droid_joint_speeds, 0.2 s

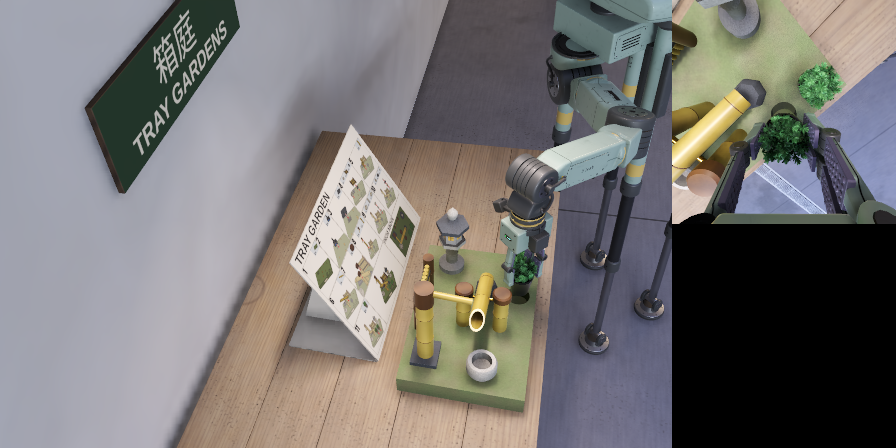R joints -71 105 80 58 82 107 98, 704 410 967, -1 -1 -100, -100 -4 1, 48. Torso joints 589. Base. Camera 1395 1166 2091, -27 -67 -69, -88 46 -10

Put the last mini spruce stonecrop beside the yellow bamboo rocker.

[-0.05, -0.06, 0.03, 0.11, 0.03, -0.08, 0.03, 0.62, 0.000, 0.000, 0.000, 0.00]
